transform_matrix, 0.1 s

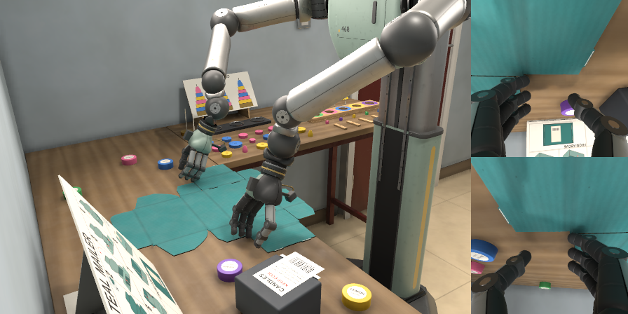R 630 -234 34, 49 -15 -86, 9 99 -12, 52, tips 0 -36 145, 23 34 147, 0 34 146, -23 34 146. L 641 215 34, 49 13 -86, -4 99 12, 53, tips 0 36 145, 23 -37 147, 0 -35 146, -23 -35 146. Base. Camera 1042 947 566, -42 -83 -37, -88 47 -5
right matrix: -0.868 0.091 0.487 0.630 0.021 0.989 -0.148 -0.234 -0.495 -0.118 -0.861 0.034; gripper: 0.052; thumb: 0.000 -0.036 0.145; index: 0.023 0.034 0.147; middle: 0.000 0.034 0.146; ring: -0.023 0.034 0.146
left matrix: -0.870 -0.044 0.492 0.641 0.021 0.992 0.126 0.215 -0.493 0.120 -0.862 0.034; gripper: 0.053; thumb: 0.000 0.036 0.145; index: 0.023 -0.037 0.147; middle: 0.000 -0.035 0.146; ring: -0.023 -0.035 0.146
base: 0.000 0.000 0.000

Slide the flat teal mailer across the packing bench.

right matrix: -0.890 0.086 0.448 0.612 0.021 0.989 -0.147 -0.224 -0.456 -0.122 -0.882 0.032; gripper: 0.053; index: 0.023 0.039 0.147; middle: 0.000 0.035 0.146; ring: -0.023 0.035 0.146
left matrix: -0.891 -0.030 0.454 0.622 0.029 0.992 0.122 0.224 -0.454 0.122 -0.883 0.032; index: 0.023 -0.038 0.148
